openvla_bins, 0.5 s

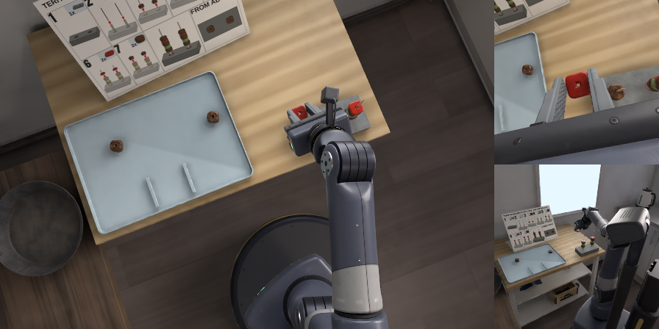R 110 -107 840, -22 -47 85, 92 -38 3, 29. Base. Camera 1869, -1 -12 -99

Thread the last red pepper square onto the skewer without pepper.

170 125 130 129 128 134 59 128 128 128
